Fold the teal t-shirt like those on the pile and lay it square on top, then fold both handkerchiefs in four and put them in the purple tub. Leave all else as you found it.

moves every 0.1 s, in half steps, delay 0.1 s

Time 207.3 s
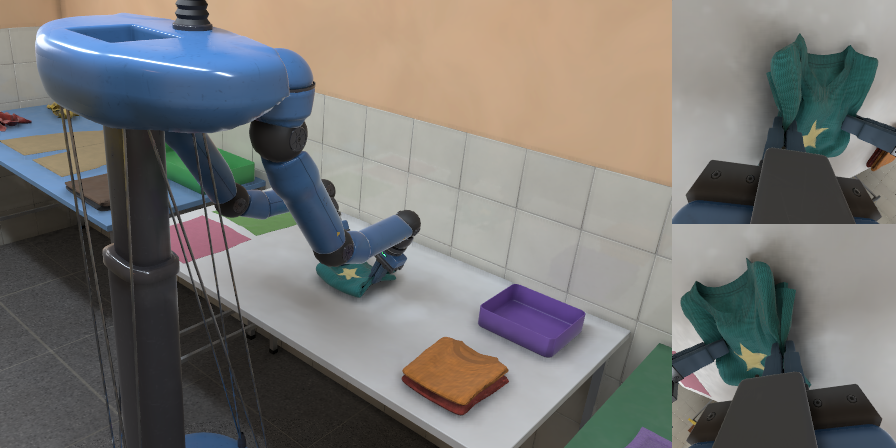C524 R542729676468591528564542436007e511667598 L519730698532590471564457436007e439668665

R496476496501500504500 L494474497497500497500
R495476494503500506500 L496476496
R496480496 L496480496499500499500
R496486496501500501500 L496486496
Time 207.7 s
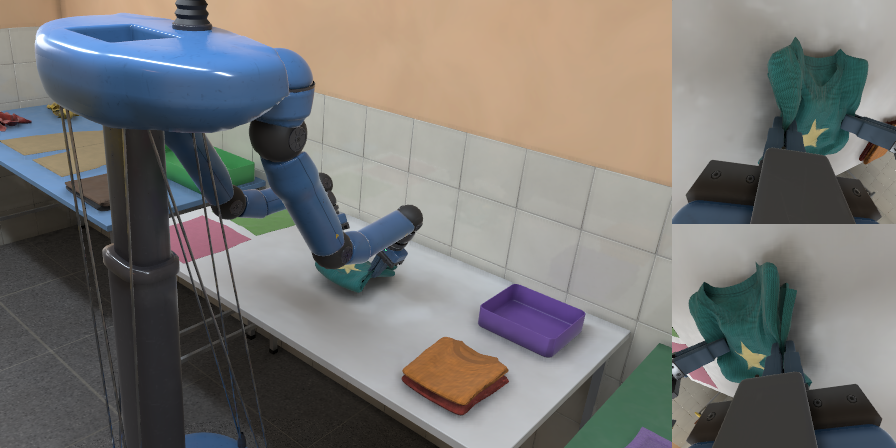C524 R541724675466589529563545437007e510668596 L518724697533589470564455437007e437670664

R497492497 L497492497499500499500
R499498499
hold
hold
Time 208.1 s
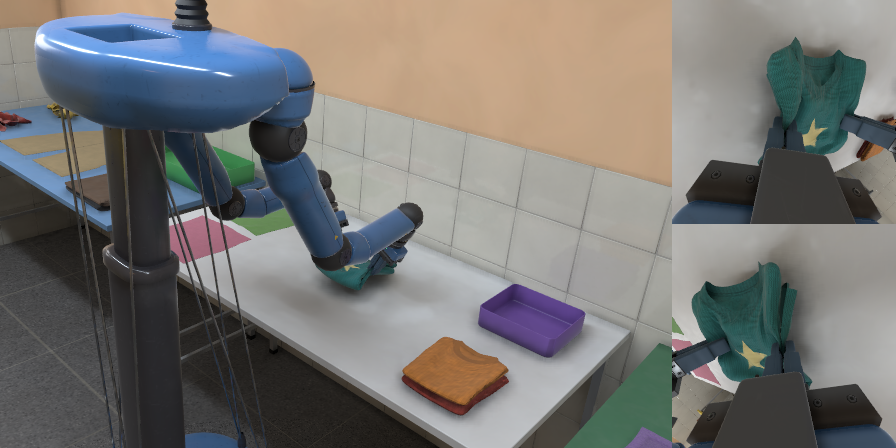C524 R541722674465589530563546437007e510668595 L517722697534589469563454438007e436670663

L500500500
hold
hold
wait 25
R497494497503500500500 L497494497
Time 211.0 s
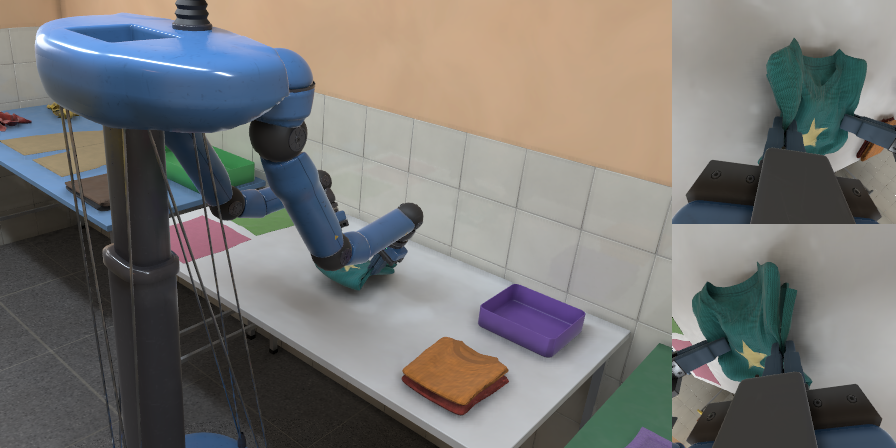C524 R541722674465589530563546437007e510668595 L518722697534589469563454438007e436670663

R493488493503500497500 L493488493500500497500
R489482485504502496500 L488482487502502496500
R485476484506502495500 L485476484504502496500
R480472478507500493500 L483470478504500496500
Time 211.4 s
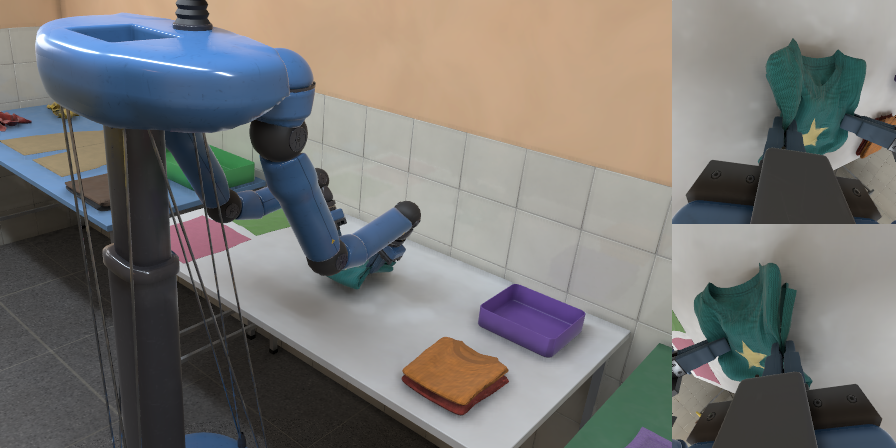C524 R539719672467589533563546438007e507670593 L516720695535589470562454437007e434671662

R476470473509500492500 L479466473504500496500
R475470472509500492500 L475468472506502495500
R473472470508500490500 L473472470506502495500
R470474470506500492500 L472476472505500493500
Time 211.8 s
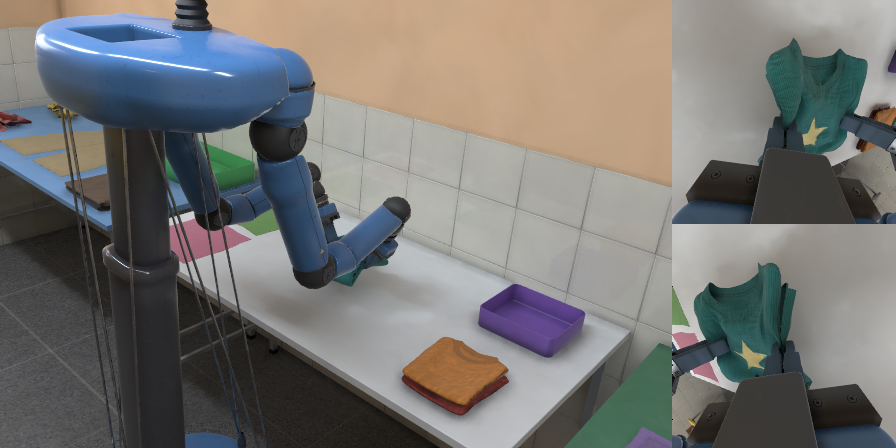C524 R535713667472588538566546440007e500675584 L512713690538589474560455435007e428675656

R469476471506500495500 L469476471505500493500
R467478473506500495500 L466478471506500495500
R467482473506500495500 L467480473506500495500
R470486476506500495500 L470484476504500496500
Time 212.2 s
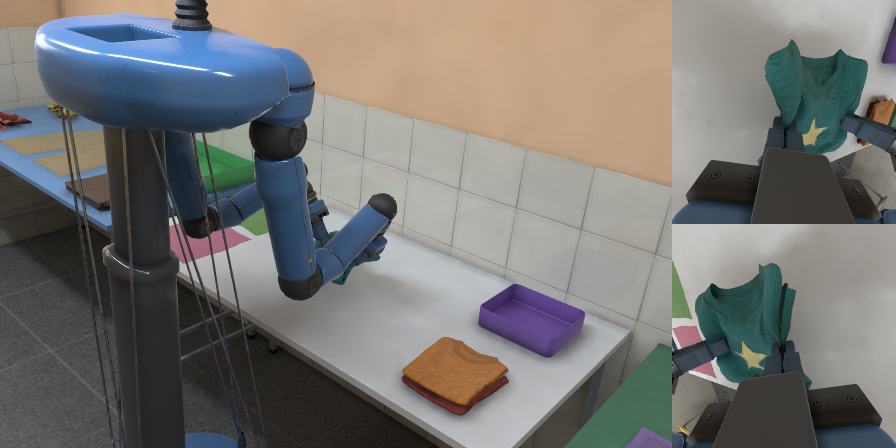C524 R527707660478588542568545442007e493678576 L504708683543588478558455432007e420678649

R474488480 L474488480503502494500
R479492486504500499500 L481492485
R486494491 L486496491501500499500
L493498495
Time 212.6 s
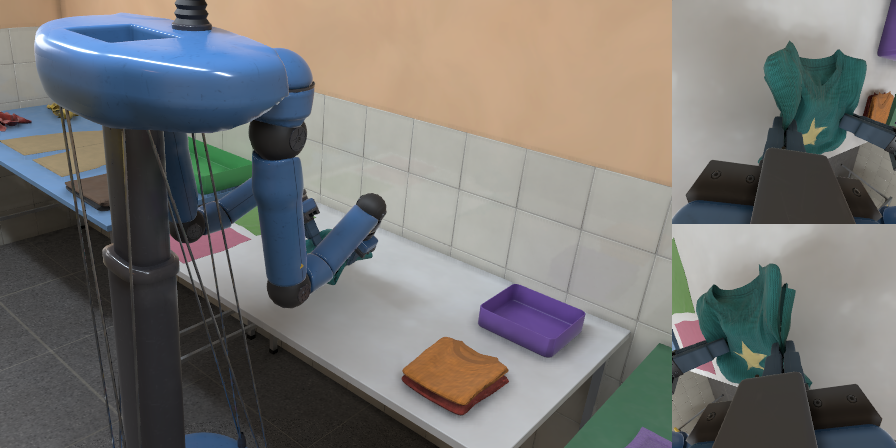C524 R522705656480587545569545444007e488679569 L499705679545587480556455431007e413679644

hold
R500500500
hold
hold
hold
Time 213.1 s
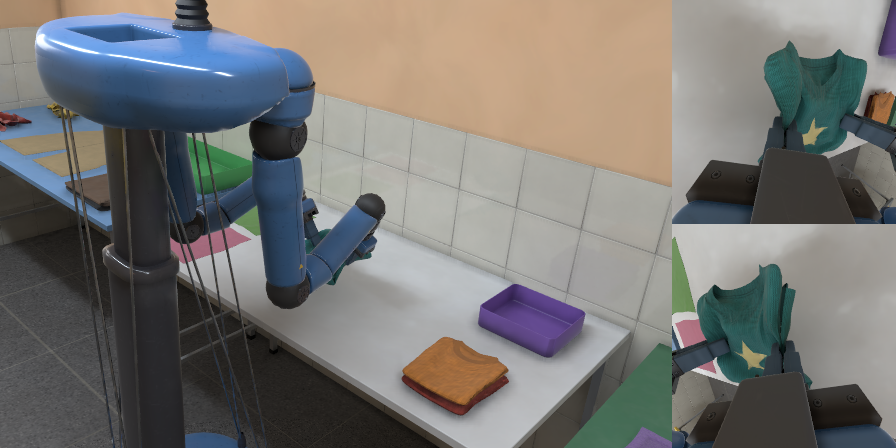C524 R521705656480587546569545444007e487680569 L498705679545587481557455431007e412680643

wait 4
B500499500
B499495500
B498489501
B497482502
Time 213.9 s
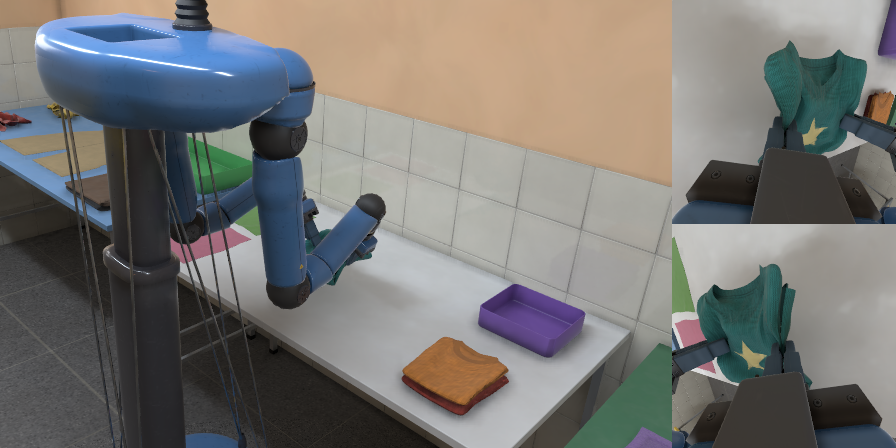C524 R522705655480587545569545444007e487680568 L499705678545587480557455431007e413680642

B496475502
B494469503
B493464503
L500498497501500499500 B493460504
